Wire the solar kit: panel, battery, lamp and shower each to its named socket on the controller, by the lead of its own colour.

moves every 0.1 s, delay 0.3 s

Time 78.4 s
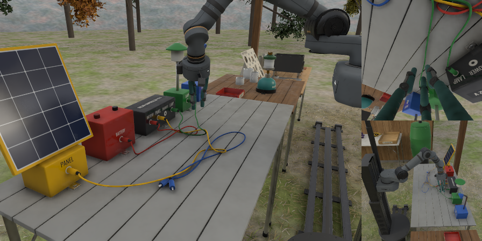C521 R516582490499595532451528418039e557470469

R486500437494473498500
R487501437494473498500e498501473
R487501436494472497500e498504474
R487500437495472497500e495504472
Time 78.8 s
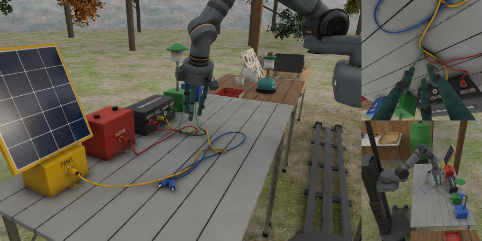C521 R511582462490597522490521403040e557467455

R487500437495472496500
R487500437495473496500
R488500437496472496500
R489501437497472495500
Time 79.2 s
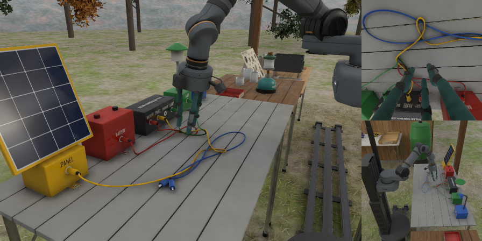C521 R505582434488599511533514407040e555469442

R488501436497472495500
R488501438498472495500
R488500439498472496500
R489500442499474496500
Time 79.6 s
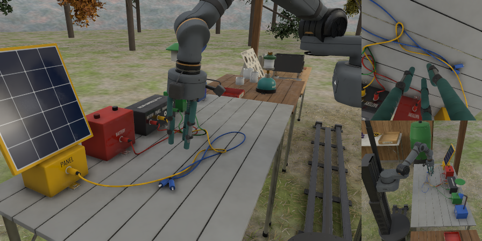C521 R501582410493600503565507425040e550475427

R491500453500479497500
R493500467500485498500
R496500484499492499500
R498500496
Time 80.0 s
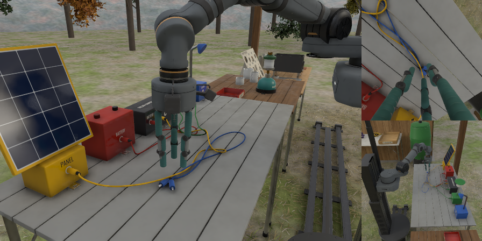C521 R497582385499600501589501454040e545486410

hold
hold
hold
hold
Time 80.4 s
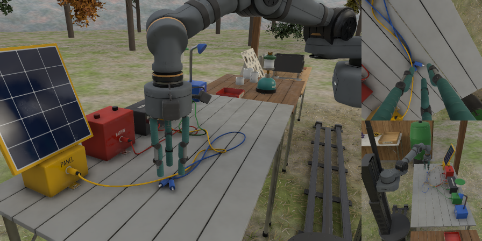C521 R496582381501600500592499461040e544489406

hold
R500502498500492500486
R501506497500483500500
R501509496500476500500
R501510496500471500500
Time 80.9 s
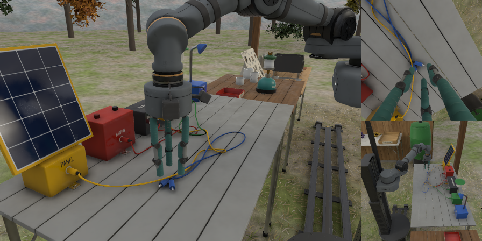C521 R495583381500600500593500462040e544490406

R501511495500469500500
R501511495500471501500
R501513496500477500500
R501515498500484500500
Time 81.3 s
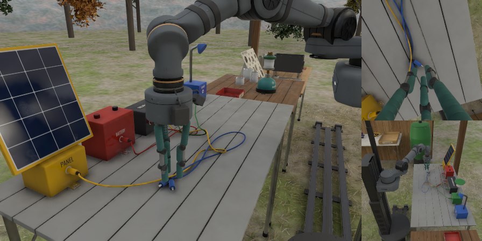C521 R496587378500600500600500506026e544493405

R500517499500491500500
R500517500
R499511500
R500504500500501501500
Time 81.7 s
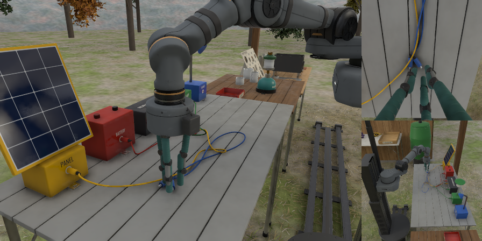C521 R496593377500600500595500531026e544497403

R499501504500506501500
R499501508500512500500
R497501512500514500500
R497501513500514500503
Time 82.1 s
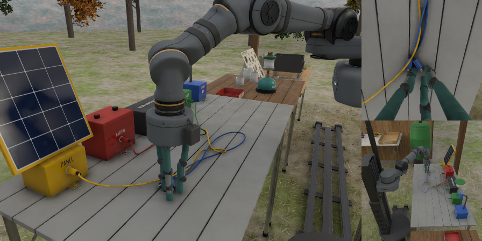C521 R496596377500600500596500529026e543498403

R498501512500514500500
R498501511500514500504
R498501512500514499500
R498501511500513499500
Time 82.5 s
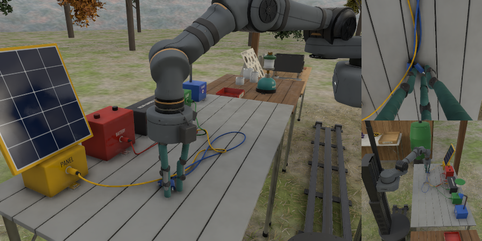C521 R495596382500600500600500508029e543497407

R499502507500508500500
R501502503501504500500
R503502503501509499500
R503502504500516500500
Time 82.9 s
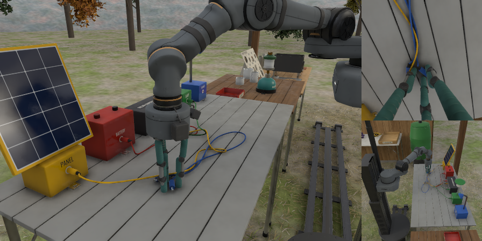C521 R494596386500600499600500492030e542497409

R503502506500520500497e502499507
R503502507500520499495
R502502505500512499500
R501501502500504499475
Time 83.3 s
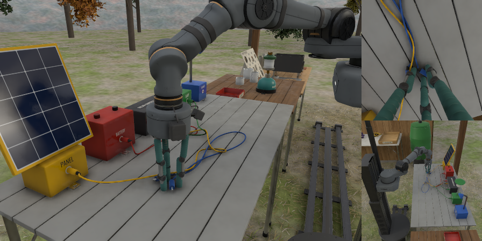C521 R495596387499600500597501474030e542496411

hold
hold
R501501499500500500500
hold
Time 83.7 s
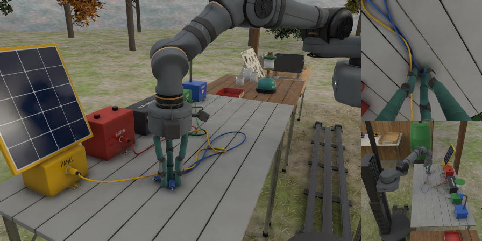C521 R496597388500600500592500460018e542496412

hold
hold
hold
R500486500
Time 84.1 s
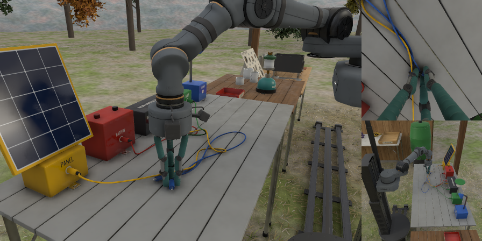C521 R496597388500600500592500460016e543496411

R501471503500502500500
R503466516500511500500
R506470529500521499500
R508482541500529499500
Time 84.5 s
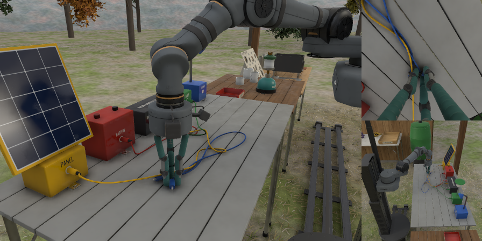C521 R496591389500600500591500459016e544491412

R509494548500534499500
R510500550500535499500
R510500550500535499500
R510500550501536500500
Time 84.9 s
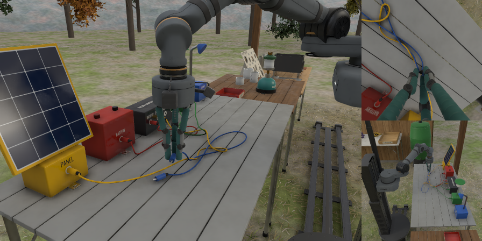C521 R499582405500600500567500426016e546479425

R510500550501536500500
R510500550500535499500
R509500551500536499500
R509500550501536500500
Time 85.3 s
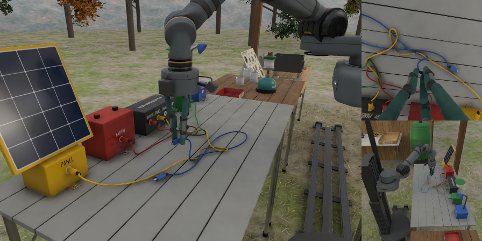C521 R503582425500600500525500403016e549473440

R510500550501536500500
R510500550500536500500
R509500550500535500500
R507501552501535500500
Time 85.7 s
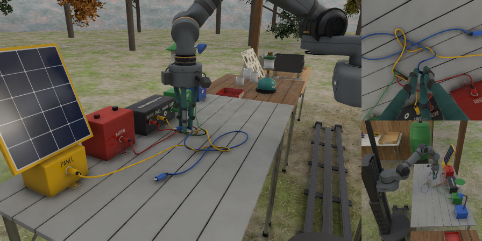C521 R507582450500600500464500407016e551470455

R502502549501532500500
R493503538501522500500
R486505527501512500500
R489504513501505500500
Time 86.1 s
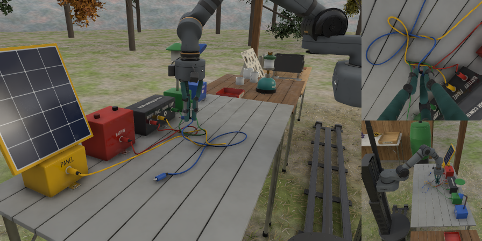C521 R510583472500600500422500437016e553469469

hold
hold
hold
hold
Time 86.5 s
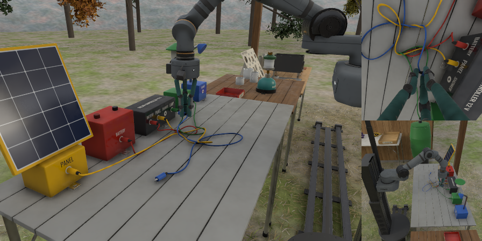C521 R506584479501600500415501447016e551473472

R500500500499500500500
hold
hold
hold
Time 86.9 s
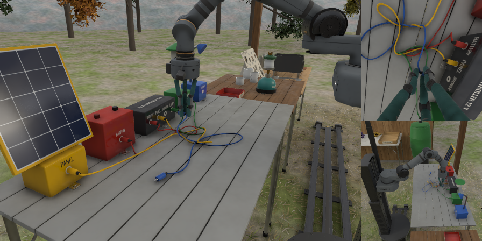C521 R506584479500600500415500447016e551473472

hold
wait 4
R490504505500498500500
R482508510500497500500
R482508510500497500500
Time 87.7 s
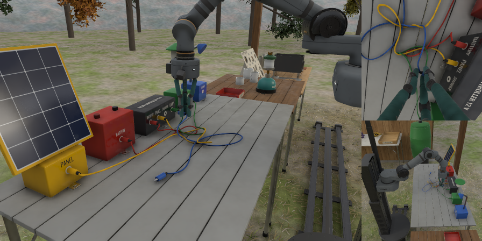C521 R506584479500600500415500447016e551473473

R484505509
R488501507
R490500506
R491500505
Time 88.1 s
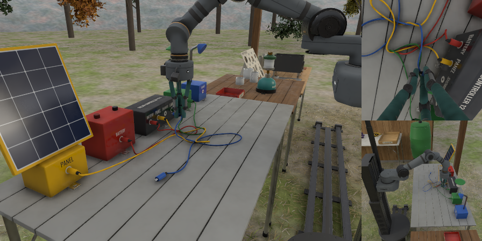C521 R499587483500600500418500443016e547480474

R492500504
R492500504
R492500505
hold
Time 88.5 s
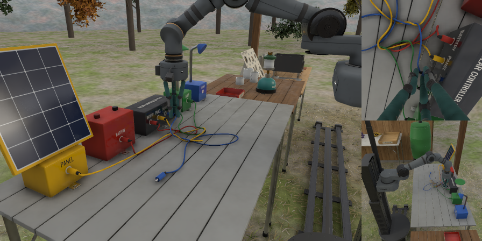C521 R495587485500600500418500443016e545484475

hold
hold
R493500505
R490500506
